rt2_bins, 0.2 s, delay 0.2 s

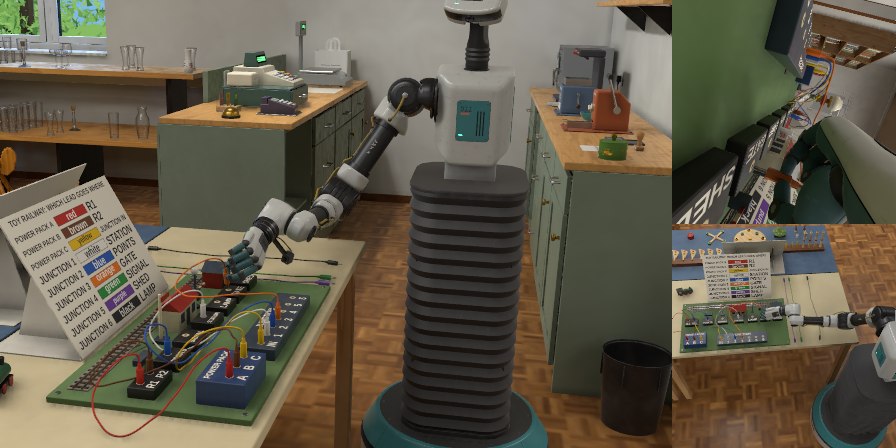R 597 -528 825, 51 -73 -45, 82 57 1, 0, tips 18 35 106, 19 56 108, 7 45 62, -10 43 56, -22 42 51. Base. Camera 2216 21 1416, -95 -17 -26, -18 98 2

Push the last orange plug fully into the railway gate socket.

0 128 128 128 128 128 128 254 128 128 128 128 128 128 128 128 128 128 128 128 128 128 128 128 128 128
